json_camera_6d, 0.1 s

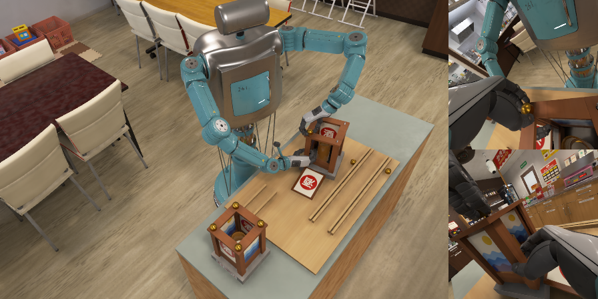R 380 10 1552, 48 -40 78, 87 30 -38, 18, tips 16 30 124, 21 62 125, 4 64 125. L 374 -80 1467, 10 68 73, 99 -15 0, 22, tips 15 -29 124, 24 -67 125, 6 -66 125. Base. Camera 2101, -10 -68 -73
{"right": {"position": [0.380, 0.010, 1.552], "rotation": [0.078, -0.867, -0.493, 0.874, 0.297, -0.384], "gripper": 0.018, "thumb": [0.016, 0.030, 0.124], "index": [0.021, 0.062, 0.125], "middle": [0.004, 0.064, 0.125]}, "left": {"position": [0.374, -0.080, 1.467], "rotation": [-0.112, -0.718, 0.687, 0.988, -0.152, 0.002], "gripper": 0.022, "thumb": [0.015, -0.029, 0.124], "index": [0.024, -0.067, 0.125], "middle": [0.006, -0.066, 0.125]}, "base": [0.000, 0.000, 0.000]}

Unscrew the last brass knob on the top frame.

{"right": {"position": [0.380, 0.010, 1.552], "rotation": [0.078, -0.867, -0.493, 0.874, 0.298, -0.384], "gripper": 0.003, "thumb": [0.019, 0.049, 0.117], "index": [0.020, 0.049, 0.121], "middle": [0.005, 0.057, 0.122]}, "left": {"position": [0.373, -0.080, 1.467], "rotation": [0.367, -0.702, 0.610, 0.925, 0.203, -0.322], "gripper": 0.031, "thumb": [0.015, -0.023, 0.124], "index": [0.024, -0.070, 0.125], "middle": [0.006, -0.071, 0.125]}, "base": [0.000, 0.000, 0.000]}
